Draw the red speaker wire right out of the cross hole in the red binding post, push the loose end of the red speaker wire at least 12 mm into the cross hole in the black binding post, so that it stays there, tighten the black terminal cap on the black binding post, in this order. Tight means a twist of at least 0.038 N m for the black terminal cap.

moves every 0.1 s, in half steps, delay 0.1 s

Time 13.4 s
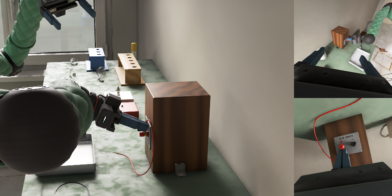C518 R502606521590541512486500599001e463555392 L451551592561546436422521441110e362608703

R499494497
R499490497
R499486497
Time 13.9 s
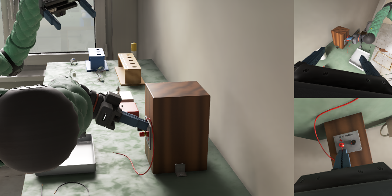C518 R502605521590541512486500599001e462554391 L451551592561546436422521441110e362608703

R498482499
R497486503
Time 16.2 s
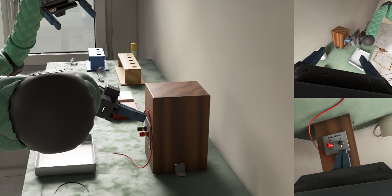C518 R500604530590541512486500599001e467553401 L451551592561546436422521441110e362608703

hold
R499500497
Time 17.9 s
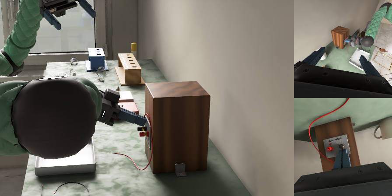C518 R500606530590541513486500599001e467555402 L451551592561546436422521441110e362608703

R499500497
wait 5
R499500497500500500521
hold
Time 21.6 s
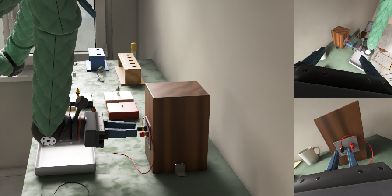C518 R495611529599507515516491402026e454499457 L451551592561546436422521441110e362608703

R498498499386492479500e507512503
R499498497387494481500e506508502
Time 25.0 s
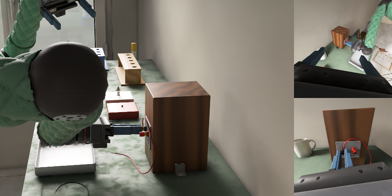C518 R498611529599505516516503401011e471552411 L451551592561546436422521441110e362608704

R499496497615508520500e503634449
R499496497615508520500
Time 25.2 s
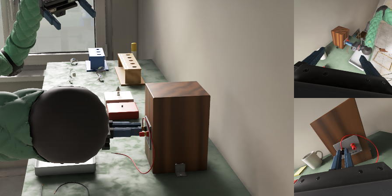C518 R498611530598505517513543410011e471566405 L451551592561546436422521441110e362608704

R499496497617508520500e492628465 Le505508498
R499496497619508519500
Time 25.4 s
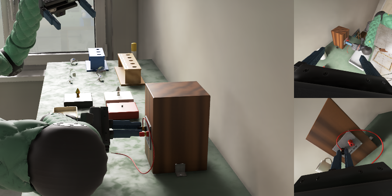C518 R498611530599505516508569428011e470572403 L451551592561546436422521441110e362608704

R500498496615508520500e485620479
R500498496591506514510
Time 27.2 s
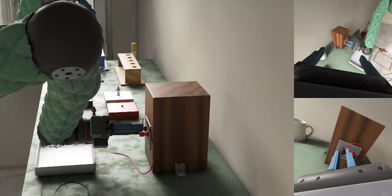C518 R498611529599505516515428432019e466525428 L451551592561546436422521441110e362608703

R497496497384494482500
R497498497411496486500
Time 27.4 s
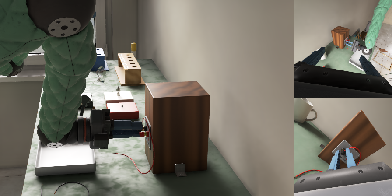C518 R498611529599505516510406467019e462511441 L451551592561546436422521441110e362608703

R499496497454498492500
R499500497
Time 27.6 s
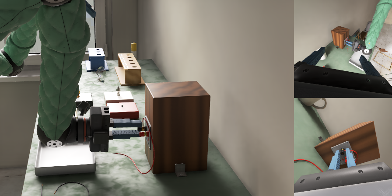C518 R498610529599505517507401487019e458505448 L450551593561546436422521441110e362608703

hold
R499498497502502501481
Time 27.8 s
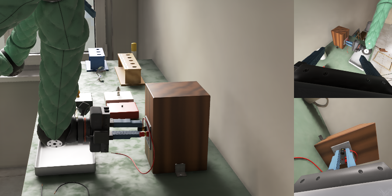C518 R498611529599505516507401487019e458505448 L451551592561546436422521441110e363608703

hold
R496498500500500500500
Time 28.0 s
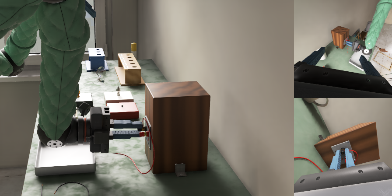C518 R498611529599505515507401487011e459505448 L451551592561546436422521441110e362608703

hold
hold
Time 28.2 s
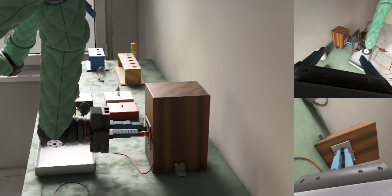C518 R498611529599505515507401487011e459505448 L451551592561546436422521441110e362608703

hold
R496498500546502508500
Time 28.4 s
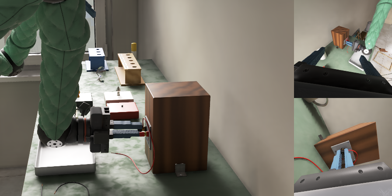C518 R498611529599505515507401487011e459506448 L451551592561546436422521441110e362608703

R496498500592504517500
R496498500617504520500e551630376
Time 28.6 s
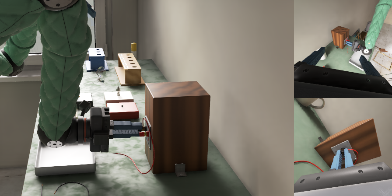C518 R498611529599505515511410458011e463515437 L451551592561546436422521441110e362608703

R496496500617504520500
R497496501619506519500
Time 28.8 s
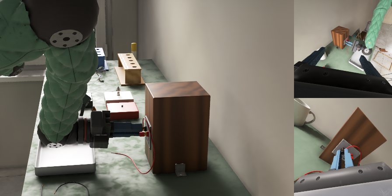C518 R498611529599505516516435426011e467528426 L451551592561546436422521441110e362608703

R496494500617506518500e526644413
R496494500617506518500
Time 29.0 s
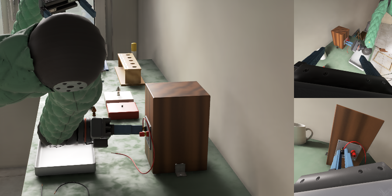C518 R498611529599506516517471406011e470543416 L451551592561546436422521441110e362608704

R496494499617506518500e509638433
R496494499617506518500
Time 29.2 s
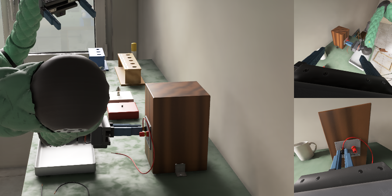C518 R498611530599506516515514402011e471557409 L451551592561546436422521441110e362608704

R497494497614506517500e498632456
R497494497616508518500
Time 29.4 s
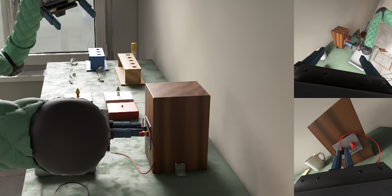C518 R498611530598506517512551415011e471570404 L451551592561546436422521441110e362608704

R498494495617508518500e490626466
R498494495617508520500
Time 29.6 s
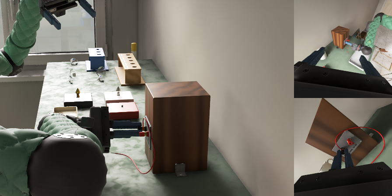C518 R498611530598505517506582442011e469582400 L451551592561546436422521441110e362608704

R498496493610508520510e482616484
R497496492570508513508
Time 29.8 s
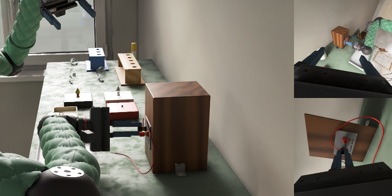C518 R498611530598506517498598479019e467594398 L451551592561546436422521441110e362608704

R498498495528504505500
hold
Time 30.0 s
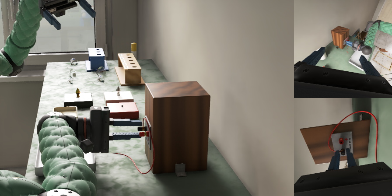C518 R498611529599506516496600491019e467598397 L451551592561546436422521441110e362608703

R498500499493500497500
R498498499454498492500e510458508
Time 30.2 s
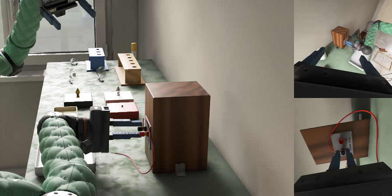C518 R498611529599505516496599490019e467598397 L451551592561546436422521441110e362608703

R499496497412496484500e516412519
R499494497389494482500e518384524
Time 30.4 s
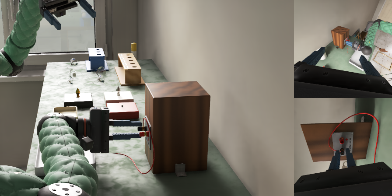C518 R498611529599505516499596472019e468595398 L451551592561546436422521441110e362608703

R496498499383494482500e515378532
R498498499386494483500
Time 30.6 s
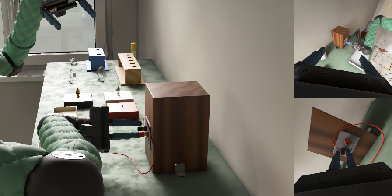C518 R498611529599505516508568427019e470576402 L451551592561546436422521441110e362608704

R499498497387494481500e506378545
R499496497385494480500
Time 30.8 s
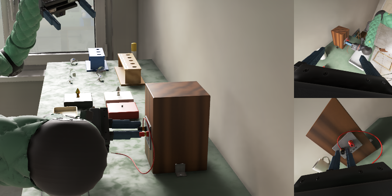C518 R498611529599505516514533407019e471564406 L451551592561546436422521441110e362608703

R499496497386494483500e497368563
R499496497384496482500
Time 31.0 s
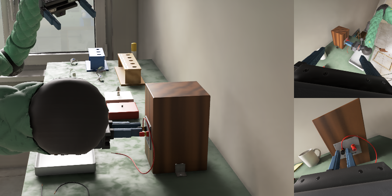C518 R498611529599505517517493402019e470550412 L451551592561546436422521441110e362608703

R498494499384496482500e485366587
R498498499386494483500
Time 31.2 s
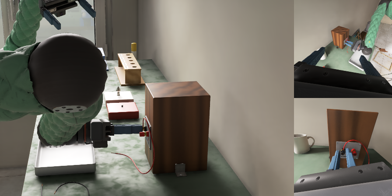C518 R498611529599505516517462409019e470543416 L451551592561546436422521441110e362608704

R498496499386494483500e467370610
R497498497387496481500
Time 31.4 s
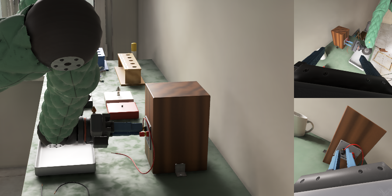C518 R498611529598505517514421440019e465522430 L451551592561546436422521441110e362608703

R497496497393496482500
R499498497431498490500
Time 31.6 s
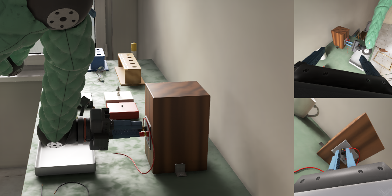C518 R498611529599504516508404475019e461510443 L451551592561546436422521441110e362608703

hold
hold
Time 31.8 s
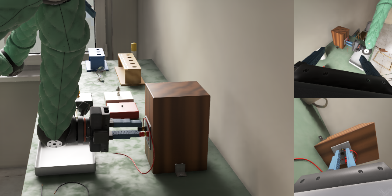C518 R498611529599505516507401487019e459506447 L451551593561546436422521441110e363608703

R499498497502500501481
R498496499500500500500
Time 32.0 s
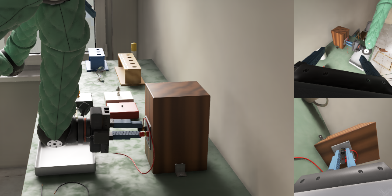C518 R498611529599505516507401487013e459506447 L451551592561546436422521441110e363608703

R496496500
hold
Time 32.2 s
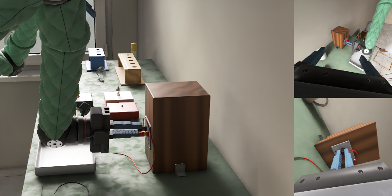C518 R498611529599505515507401487011e459506447 L451551592561546436422521441110e362608703

R496496500508500501500
R496498500545500507500
